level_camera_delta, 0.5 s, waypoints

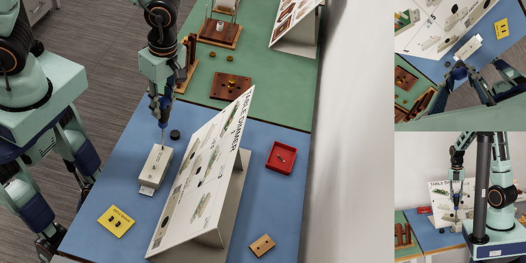R -40 684 670, 0 100 0, -69 0 -73, 31. Base. Camera 1750, 6 76 65, 100 -7 0

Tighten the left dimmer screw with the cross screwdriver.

R501503501499627500469 B500500500
